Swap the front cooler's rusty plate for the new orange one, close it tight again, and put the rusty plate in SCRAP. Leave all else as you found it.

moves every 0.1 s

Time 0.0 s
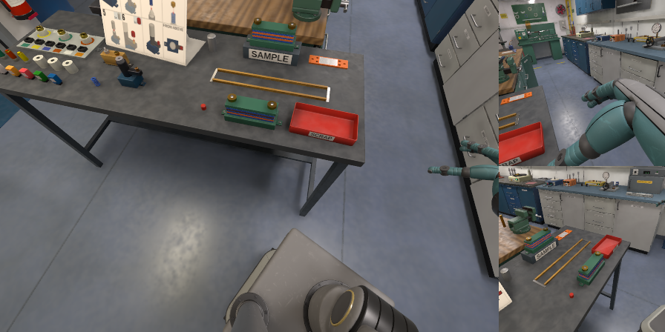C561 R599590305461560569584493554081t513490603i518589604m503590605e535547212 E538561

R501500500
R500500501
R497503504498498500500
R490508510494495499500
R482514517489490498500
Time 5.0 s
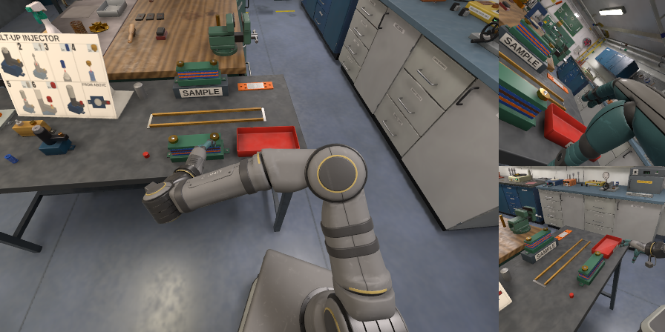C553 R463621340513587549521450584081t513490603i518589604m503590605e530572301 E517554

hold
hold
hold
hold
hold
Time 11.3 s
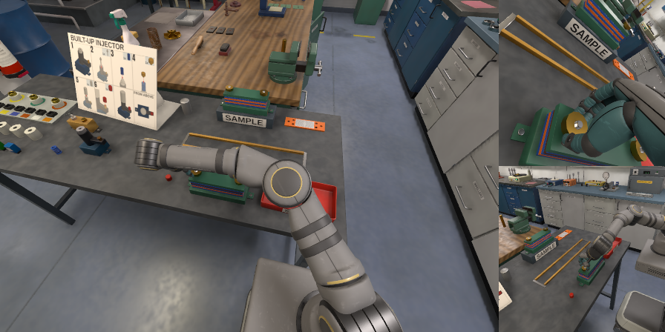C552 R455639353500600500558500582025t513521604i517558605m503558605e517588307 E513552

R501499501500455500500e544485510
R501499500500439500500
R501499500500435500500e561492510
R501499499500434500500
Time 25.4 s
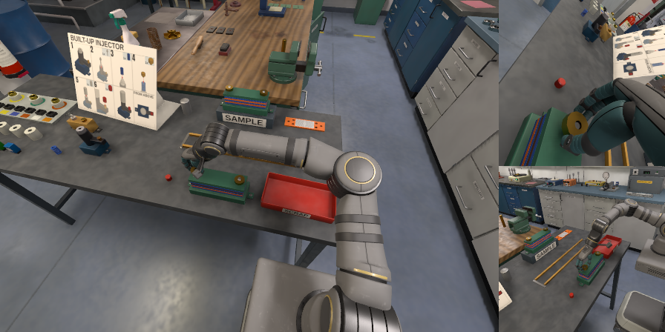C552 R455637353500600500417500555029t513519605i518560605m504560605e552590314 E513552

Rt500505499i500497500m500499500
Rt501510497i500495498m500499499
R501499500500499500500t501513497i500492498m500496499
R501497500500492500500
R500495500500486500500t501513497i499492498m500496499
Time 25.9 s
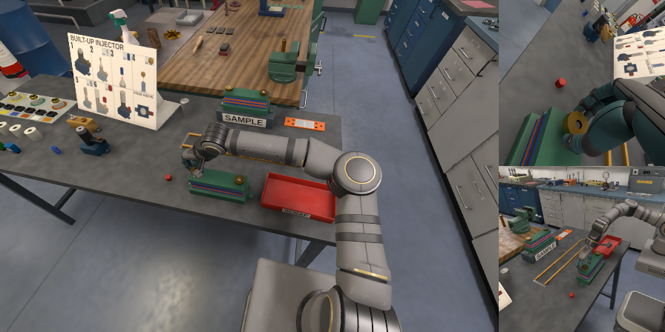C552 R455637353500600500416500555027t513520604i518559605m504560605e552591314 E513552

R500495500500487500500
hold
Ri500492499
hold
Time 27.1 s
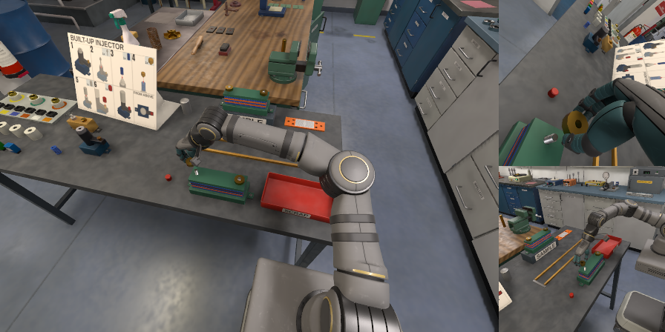C552 R452629357500600500413501550026t512521604i518559606m503559605e547590314 E513552

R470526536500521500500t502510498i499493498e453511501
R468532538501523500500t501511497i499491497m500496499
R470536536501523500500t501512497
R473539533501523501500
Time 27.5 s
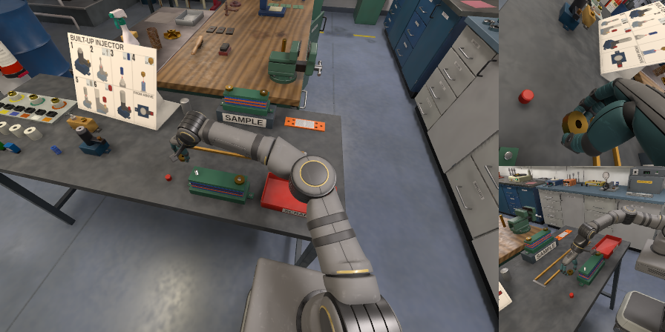C552 R441640369501600499429501571026t513521604i517559605m503559605e529595314 E513552

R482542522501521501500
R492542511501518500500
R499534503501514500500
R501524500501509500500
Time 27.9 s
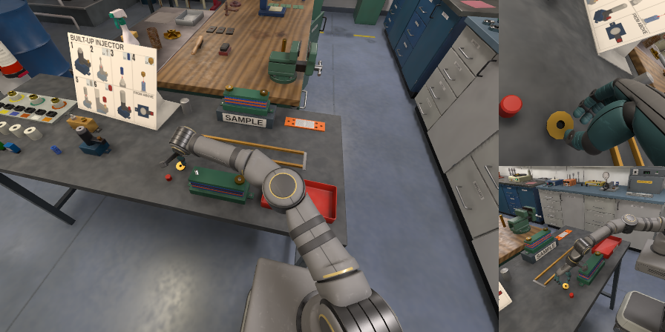C552 R436654375500600499447501585014t514529603i517553603m503557604e518601311 E513552

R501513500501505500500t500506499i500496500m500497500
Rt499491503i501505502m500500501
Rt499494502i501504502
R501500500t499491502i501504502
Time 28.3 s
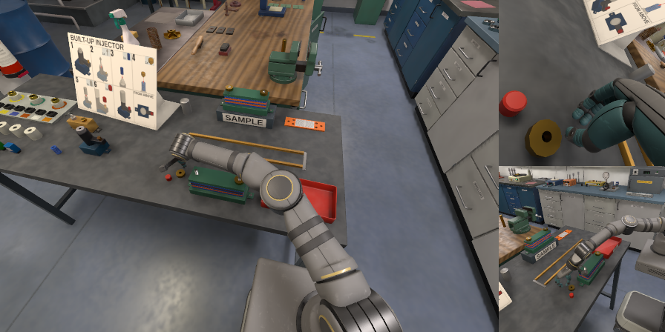C552 R436657375500600500451500587015t513527604i518554605m503556605e517602311 E513552

hold
hold
R501489500t500495500i500503500m500503500
R501478499502501501500t500491500i500509499m500509500
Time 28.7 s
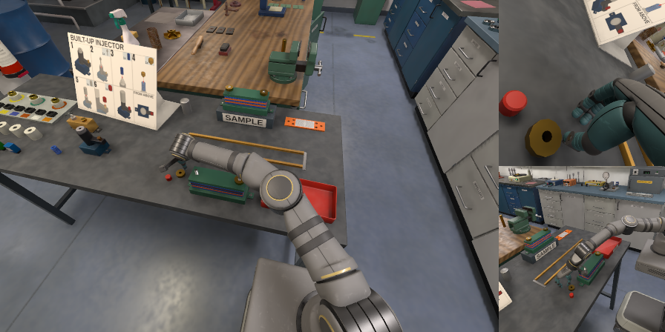C552 R436657375500600500451500587022t513522604i518556606m503557605e517602311 E513552

R501466499508504504500t500489500i500511500m500511500
R502460498514507506500
R503456498517509508500e519468499
R503455496518509509500
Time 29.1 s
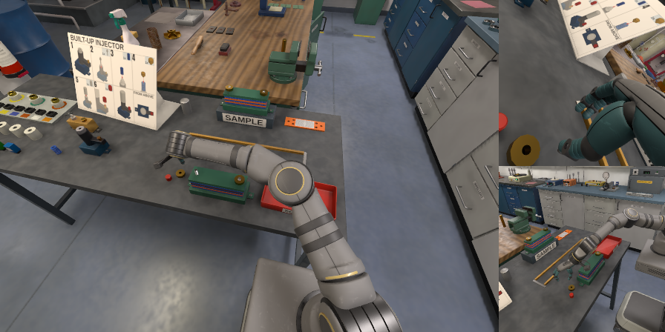C552 R436646375496599511456488589042t512512604i518566606m503567605e522592311 E513552

R503453496517510511500
R507454494517511511500
R521464487516512512500
R538478478514513512500e534466490
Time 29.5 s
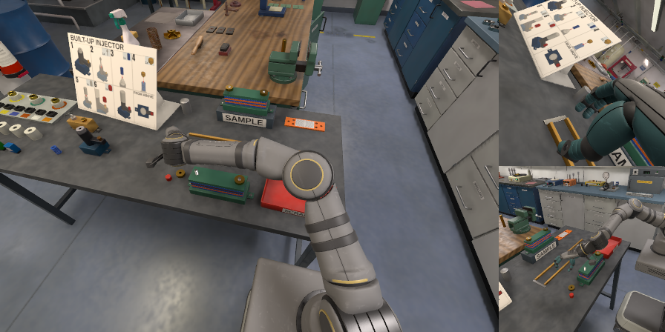C552 R438628373485592535472462588043t512511604i518567606m503568605e528581308 E513552

R552491472509513511500e541469489
R557497469504514510500e540472486
R558501468497515507500e537474483
R558503469491515504500e535476481
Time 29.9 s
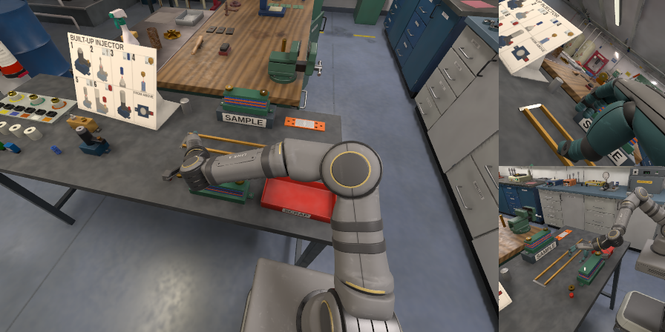C552 R457625364481587545492453588043t512511604i518567606m503568605e542570303 E513552

R555504472486514501500e532479481
R551505475482513498500e529483482
R545505477480513496500e525488485
R541506479479512495500
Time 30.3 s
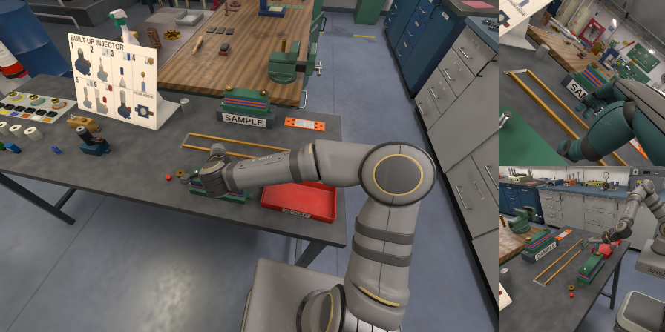C552 R473627355486593534506467594043t512511604i518567606m503568605e553563297 E513552

R537506481479511495500
R535507483479510494500
R528510487481509494500
R521512490484507494500
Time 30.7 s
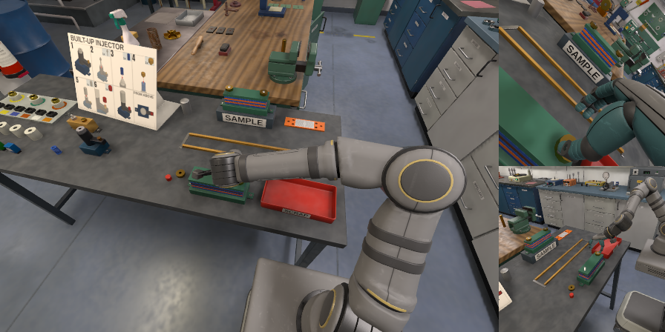C552 R487631347497600509518492598043t512511604i518567606m503568605e558562294 E513552

R512509494490504496500
R506505497
hold
hold
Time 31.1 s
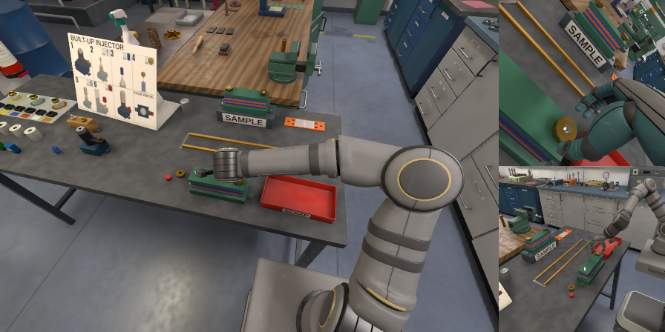C552 R490633345500600500522500598043t512511604i518567606m503568605e559563295 E513552

hold
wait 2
R501503501500508501500e495503505
R501506502500515501500
R501509502500520500500
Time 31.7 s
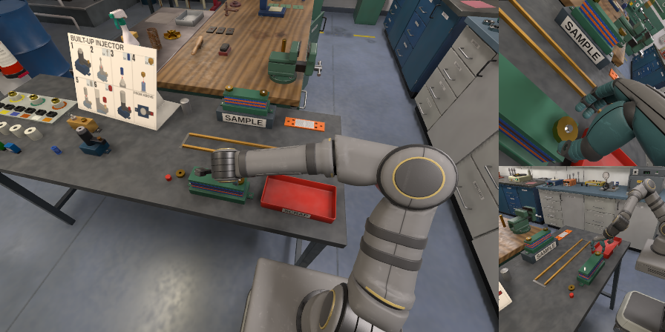C552 R490634345500600500529500596043t512511604i518567606m503568605e557564297 E513552

R501510501500522500500
R501510500500522500500
R501509500500521500500
R501506500500514500500
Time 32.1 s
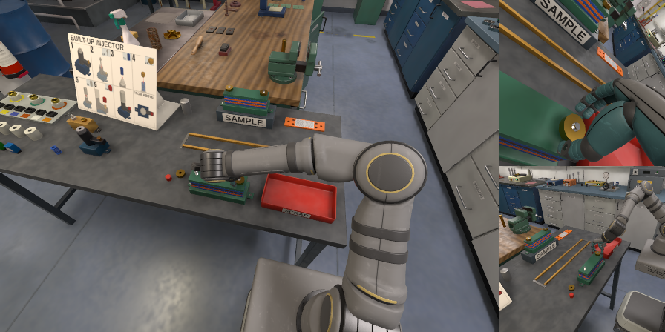C552 R490638346500600500553500585043t512511604i518567606m503568605e550566299 E513552

R501503500500507500500
hold
Rt500503500i500497500m500497500
Rt500509500i500491500m500492500
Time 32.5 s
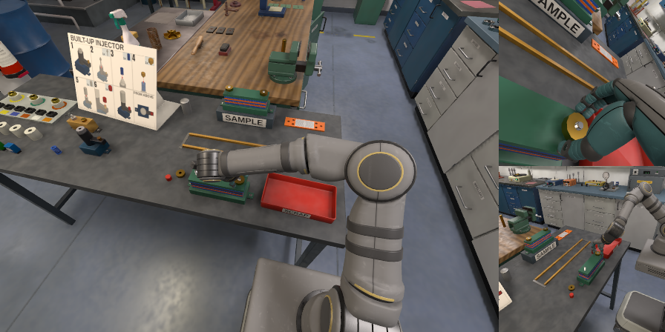C552 R490639346500600500558500581042t513512604i518567606m503567605e548566300 E513552

Rt500503500i500496500m500497500
Rt501508499i499495499m500498500
Rt500501500i500496500m500498500
Ri500495500m500495500
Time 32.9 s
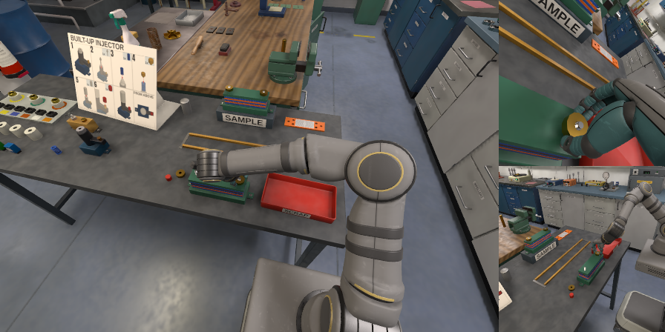C552 R490639346500600500558500581031t513518604i518560605m503562605e548566300 E513552

Rt500498500i500499500m500495500
Rt500501500i500497499m500499500
Rt501511498i499492498m500498499
Rt502521495i499486496m500495498
Rt502524493i499483495m500493498
hold
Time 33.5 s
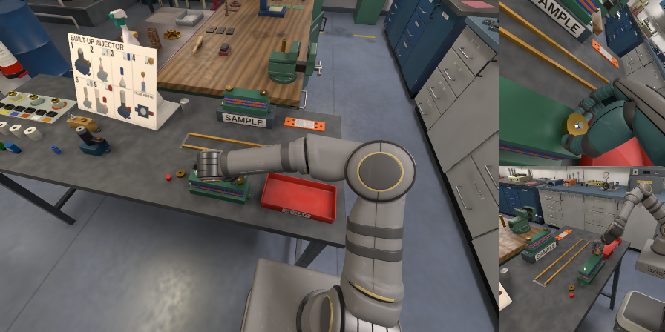C552 R490639346500600500558500581025t513519604i518557606m503558605e548566300 E513552

Rt502523493i500482495m501493498
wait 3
R501499500500478500500e520498495
R501500500499456500500
R502499499499440500500e553500485
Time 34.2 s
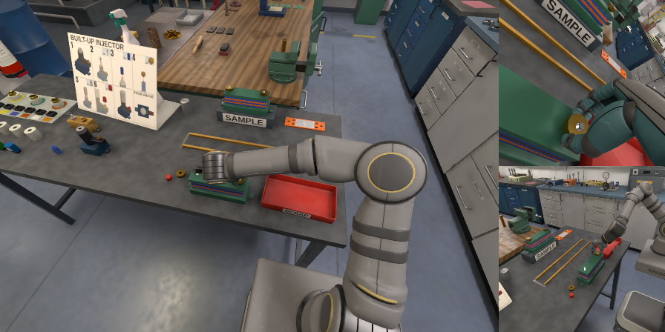C552 R490639346500600500539500592023t514520604i519555605m504557605e554565299 E513552

R503499499500435500500t500521494i498487495m500494498
R503499499500433501500t499519494i498488495m500495498
R503499499500433501500t498517495i498489496m500496498e557531495
R503499500500434501500t498515496m500496499
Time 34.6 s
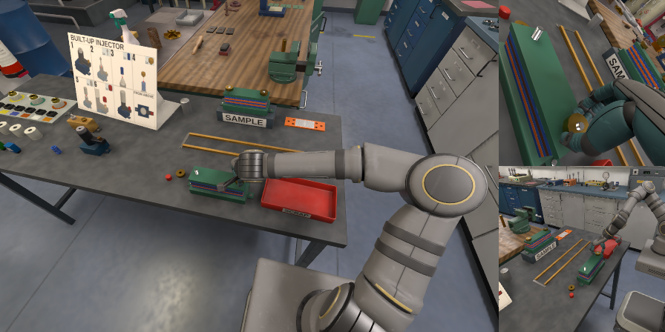C552 R490639345501600498462502592023t515521604i518556605m503558605e573570295 E513552

R503499501501434501500t498518495i499486496m500495499e542559511
R504499502501434501500t498521494i499484495m500493498
R503499502501438501500t498521493e513569522
R503499502500456502500t497520494
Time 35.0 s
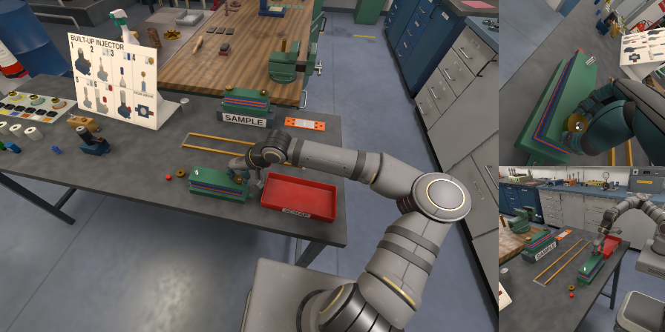C552 R490638345501600499408502538023t516521604i517556605m503557605e584591300 E513552

R502499502500477502500t496518494i500485495m501494498
R502499503500492501500t496517495i500486496m501495498
Rt495515495i500487496
Ri499488496m501495498
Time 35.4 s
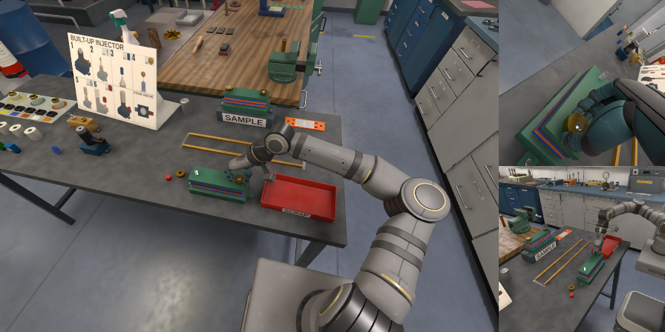C552 R490638345500600499402500519023t515521604i519556605m503558605e584598303 E513552

Rt496511497i499491497m500497499
Rt499504499i499497499m500499499
Rt501500500i500501500m499500500
Rt501499500i500501500m500501500
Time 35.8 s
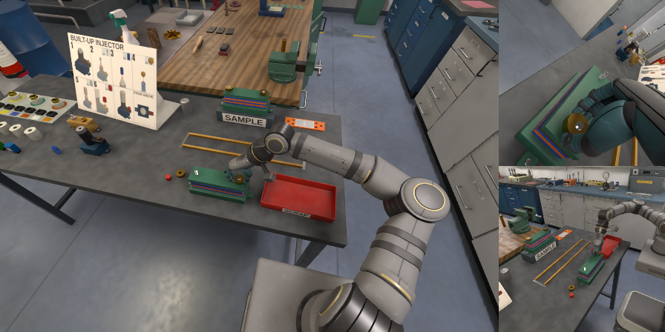C552 R490638345500600499402500518026t515519604i519557605m503559605e584598303 E513552

Rt500499500i500502500m500502500
Rt500498500i500502500m500503500
Rt499495500i499506500m500506500
R501500500t498489500i499512499m500510500
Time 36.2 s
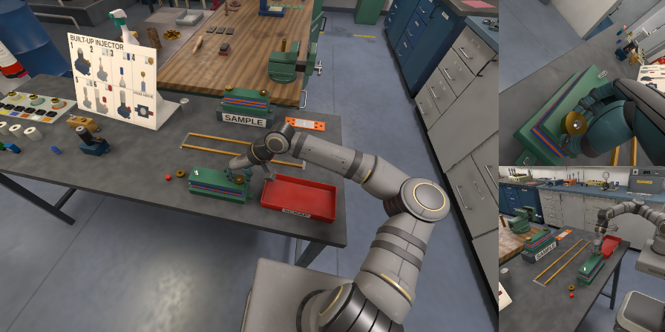C552 R490638345500600499402500519032t515517604i519561606m503562605e583598303 E513552

Rt498491500i499511499
Rt498494500i499506500
hold
hold
R500500500i500499500
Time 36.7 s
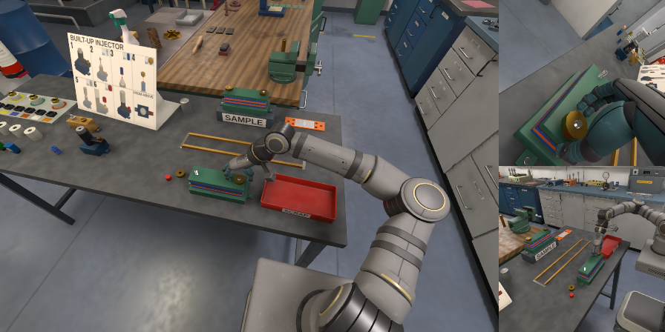C552 R490638345500600499402500519050t513508604i518571605m503570605e584598302 E513552

R495500503
R490499508
R486499517500502500500
R483499523500504500500
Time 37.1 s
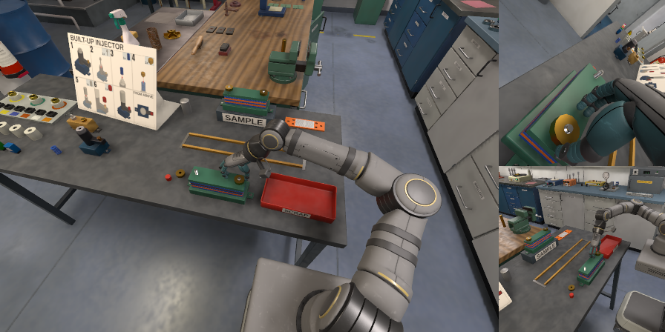C552 R487638349500600499402500520052t513506604i518571605m503570605e580597305 E513552

R477499517500506500500t500501500
R471499504501506500500t500503500
R476499486501506500500t501503500
R487499474500506500500
